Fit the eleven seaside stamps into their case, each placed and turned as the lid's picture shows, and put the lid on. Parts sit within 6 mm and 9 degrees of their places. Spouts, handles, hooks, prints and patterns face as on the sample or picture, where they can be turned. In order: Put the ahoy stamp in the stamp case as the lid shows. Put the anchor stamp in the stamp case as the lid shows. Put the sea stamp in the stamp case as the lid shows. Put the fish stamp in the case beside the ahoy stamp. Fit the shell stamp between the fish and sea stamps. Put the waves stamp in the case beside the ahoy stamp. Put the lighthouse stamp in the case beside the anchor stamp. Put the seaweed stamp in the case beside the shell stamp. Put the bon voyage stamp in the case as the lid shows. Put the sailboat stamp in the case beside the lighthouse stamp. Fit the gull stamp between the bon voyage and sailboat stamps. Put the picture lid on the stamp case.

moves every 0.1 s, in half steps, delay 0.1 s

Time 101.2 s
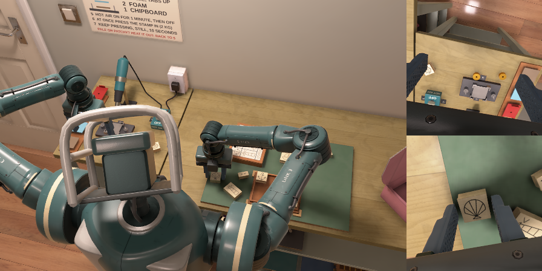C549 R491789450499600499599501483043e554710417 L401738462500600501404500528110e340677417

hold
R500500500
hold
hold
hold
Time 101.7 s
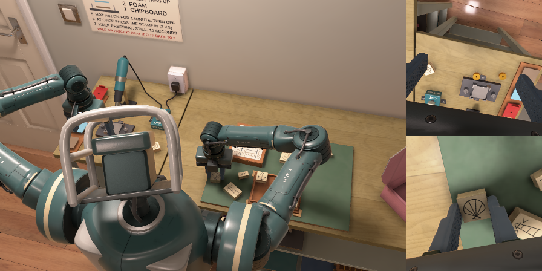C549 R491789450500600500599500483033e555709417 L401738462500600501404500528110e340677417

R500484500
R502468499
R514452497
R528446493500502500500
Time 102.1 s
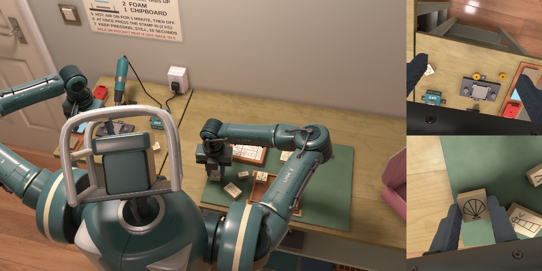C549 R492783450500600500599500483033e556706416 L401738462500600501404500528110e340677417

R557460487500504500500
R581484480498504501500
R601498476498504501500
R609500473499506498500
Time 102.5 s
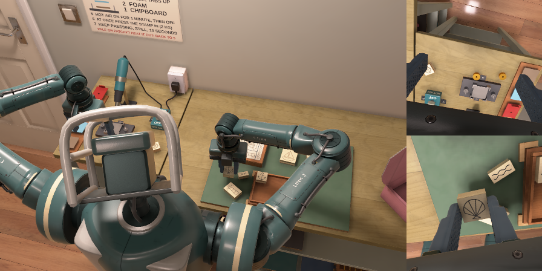C549 R511778446499600500598501480033e568704404 L401738462500600501404500528110e340677417

R612500471499506498500e562500415
R612500471500504500500e554502412
R611500472500504500500e551506407
R609502473500506500500e539508414
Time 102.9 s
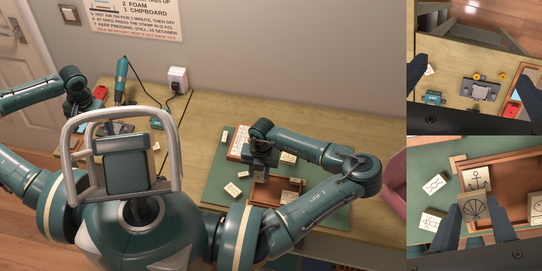C549 R534778440499600500597501476033e580705385 L401738462500600501404500528110e340677417

R604506476499506498500
R594508479499504498500
R569510484
R544508489500502500500
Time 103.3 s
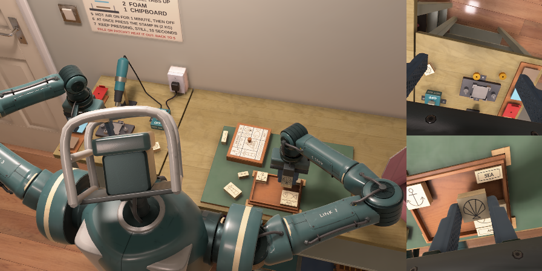C549 R551780436500600500597500474033e585708371 L401738462500600501404500528110e340677417

R519504494
hold
hold
hold
R498502501
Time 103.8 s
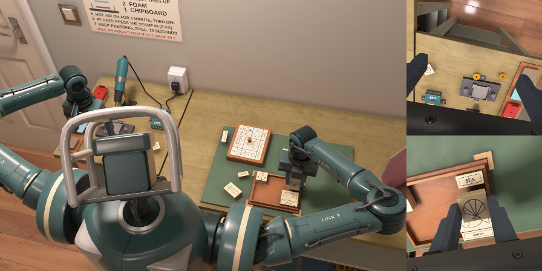C549 R553780435500600500596500473033e586709369 L401738462500600501404500528110e340677417

R499506503
R501510502
R500512500
R500512500
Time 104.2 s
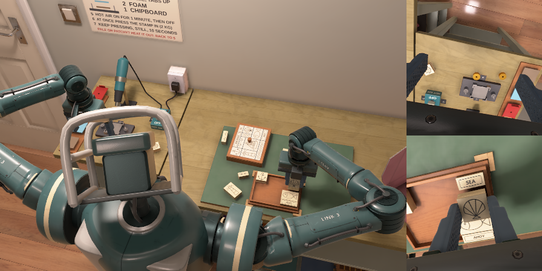C549 R553782435500600500596500473033e586709370 L401738462500600501404500528110e340677417

R500512500
R500512500
R500512500
R502512499
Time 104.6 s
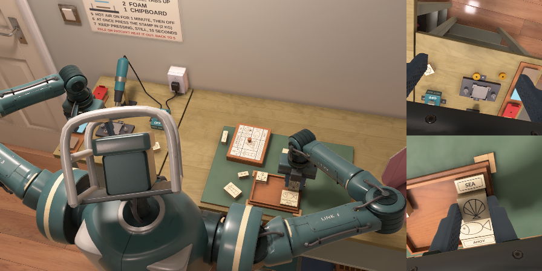C549 R553784435500600500596500473033e586710370 L401738462500600501404500528110e340677417

R502512499
R502510499
hold
hold
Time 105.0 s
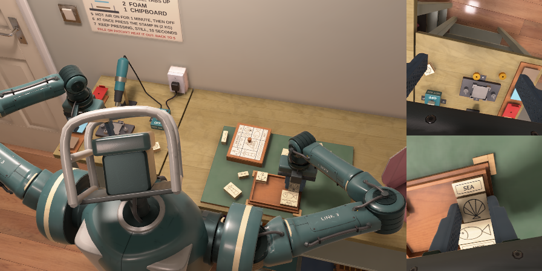C549 R554786435500600500596500473033e586710370 L401738462500600501404500528110e340677417

R500500500500500500510
R500500500500500500505
hold
hold
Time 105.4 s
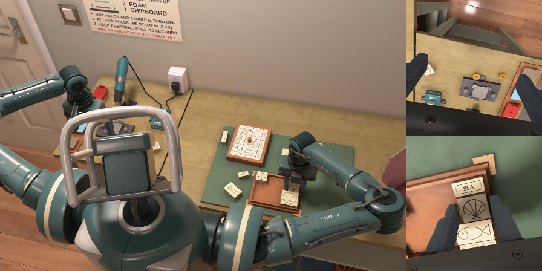C549 R554786435500600500596500473038e586710370 L401738462500600501404500528110e340677417

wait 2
R500486500
R501470502500502500500
R509456511500512500500
R521454525500526500487
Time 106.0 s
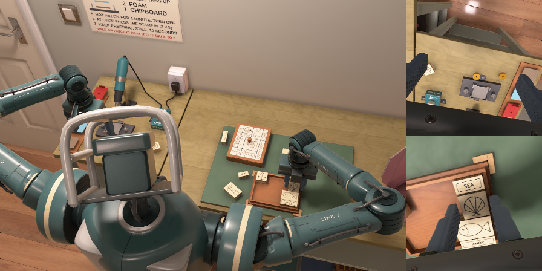C549 R554782435500600500596500472038e586709369 L401738462500600501404500528110e340677417

R539470549500552500500
R556488572500574500500e487488546
R569502585500590500500e481490564
R573504594500596500500
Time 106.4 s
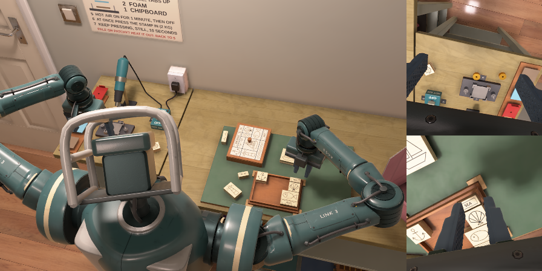C549 R563777447500600500576500435025e583707378 L401738462500600501404500528110e340677417

R571514591500592500500
R565520583500584500500
R548520560501562497500
R530514538501540497500
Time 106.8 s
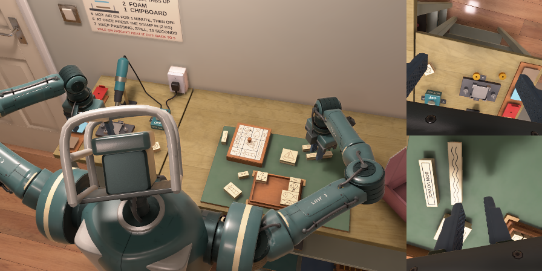C549 R578781466499600499518499402025e577709393 L401738462500600501404500528110e340677417

R514508517502520499500
hold
hold
hold
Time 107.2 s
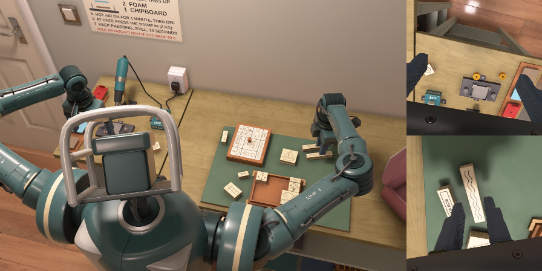C549 R580782468500600500509500400025e576710395 L401738462500600501404500528110e340677417

R501518502
R503534501499502498500
R503540501
R500532500
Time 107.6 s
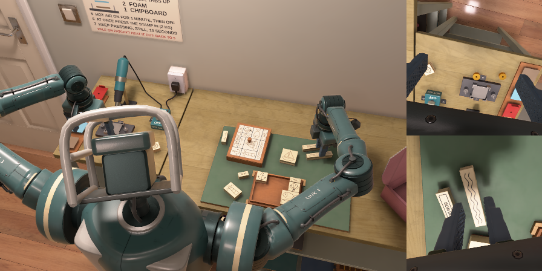C549 R580787468500600499509499400025e575713396 L401738462500600501404500528110e340677417

R498518501
hold
R500500500
R502500499500500500485
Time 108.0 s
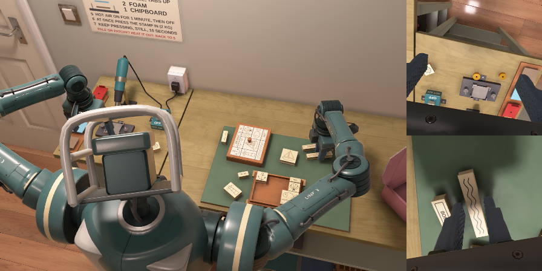C549 R580789468500600499509499400025e575714396 L401738462500600501404500528110e340677417

hold
R500500500
hold
hold
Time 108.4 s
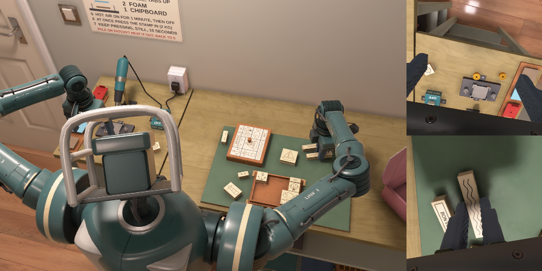C549 R580789468500600499509499400016e575714396 L401738462500600501404500528110e340677417

hold
R500484500501500502500
R497468499501498502500
R493450495501488502500
R483446486500476500500
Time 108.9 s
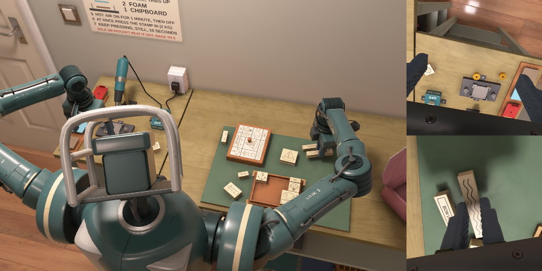C549 R579784468500600500512500401016e576711394 L401738462500600501404500528110e340677417

R472458474500454500500
R459482463500434500500e517482465
R450496457500418500500e518488462
R444500453500412500500e517496465
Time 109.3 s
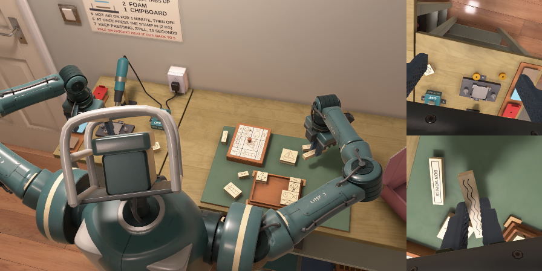C549 R572778461500600500554500416016e580707387 L401738462500600501404500528110e340677417

R443500452500410500500e515498466
R442502450498408501500e513500470
R442502450498408501500e510500474
R443500452500408500500e509496475
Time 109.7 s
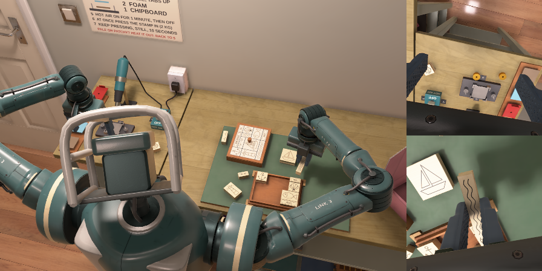C549 R558778450500600500597500475016e582707381 L401738462500600501404500528110e340677417

R443500452500408500500
R443500452500408500500
R443500452498408501500
R443502452498408501500
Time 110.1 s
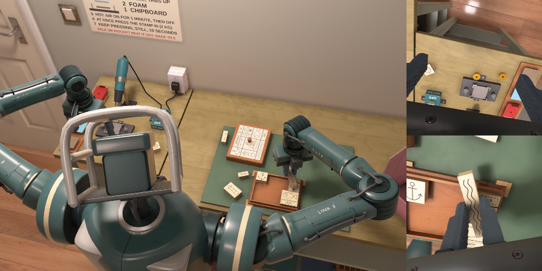C549 R547778441500600500594500533016e584707376 L401738462500600501404500528110e340677417

R443502452500408500500
R443502452500410500500e502496495
R447506454498414501500e497494504
R452508460498424501500
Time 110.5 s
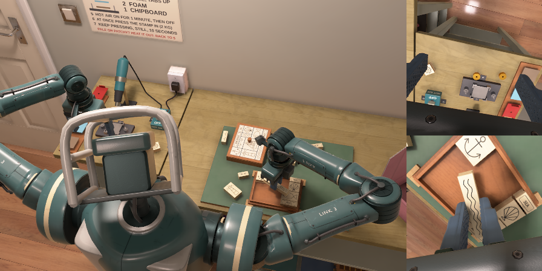C549 R535779431500600500555500584016e584707375 L401738462500600501404500528110e340677417

R465510469500444500500
R479506482500464500500
R491504491498482501500
hold
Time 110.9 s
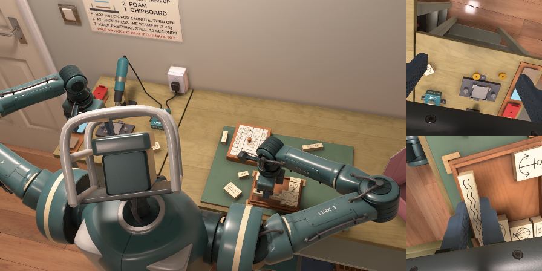C549 R530780426500600500527500596016e584708376 L401738462500600501404500528110e340677417

hold
hold
R500502500
R498506501
R498510501
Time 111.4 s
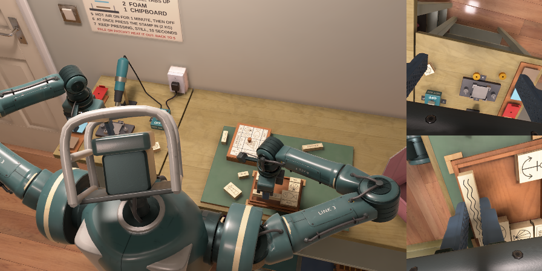C549 R530781426500600500527501596016e584708376 L401738462500600501404500528110e340677417

R500512500
R500512500
R500512500
R500512500
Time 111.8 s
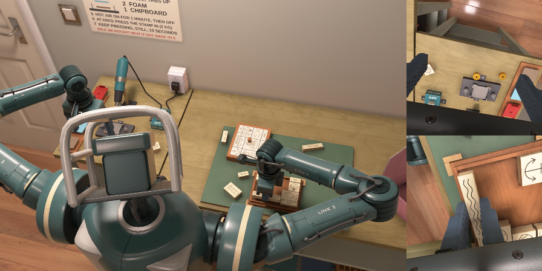C549 R530784426500600500527500596016e584709377 L401738462500600501404500528110e340677417

R499512498
R499512498
R501512497
R501510497
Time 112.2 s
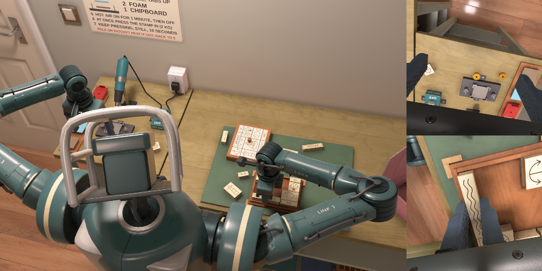C549 R530786426500600500527501596016e584710377 L401738462500600501404500528110e340677417

hold
hold
R500500500500500500510
R500502500500500500505
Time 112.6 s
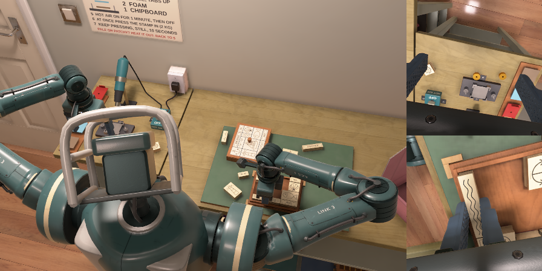C549 R530786425500600500527500596016e584710377 L401738462500600501404500528110e340677417

hold
R500500500
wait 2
R500498500
R500484500
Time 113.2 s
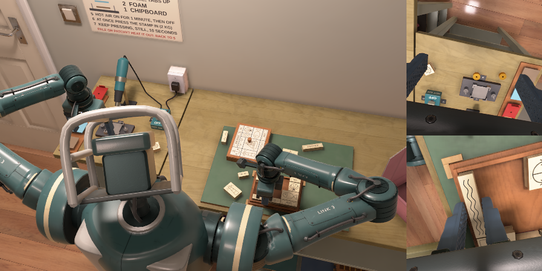C549 R530786425500600500527500596021e584710377 L401738462500600501404500528110e340677417

R498470501
R487456505500508500500
R472454511500518500522e489476525
R446470523500534500500e475474558
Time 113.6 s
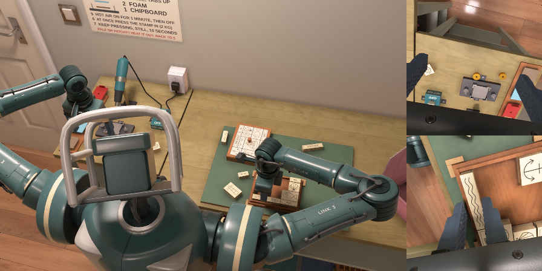C549 R526777427500600500536500593021e583707379 L401738462500600501404500528110e340677417

R423492534500550500500
R411512538500556500500
R415520536500556500500
R435520527500542500500
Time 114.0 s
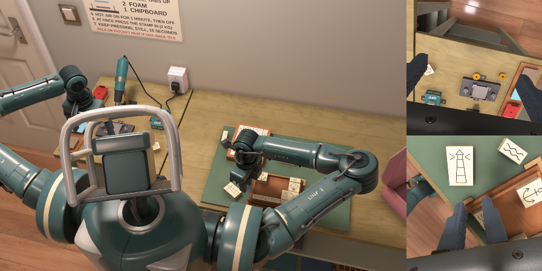C549 R510779434500600499565500576027e574706397 L401738462500600501404500528110e340677417

R457514517503528501500
R482506508503514501500
R495502503
hold
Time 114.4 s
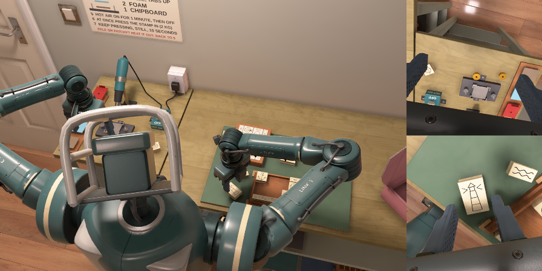C549 R504781436500600500575500566043e570706403 L401738462500600501404500528110e340677417

hold
R500518500
R500534500
R500540500e495514507
R500532500
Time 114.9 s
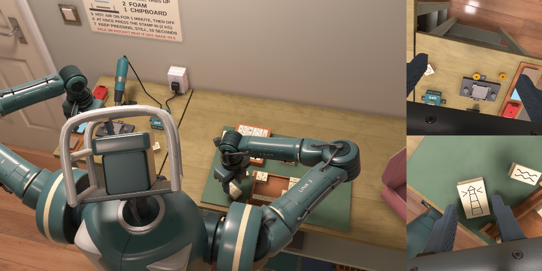C549 R504786436500600500575500567043e569709404 L401738462500600501404500528110e340677417

R502518499
hold
R500500500
R500500500500500500485
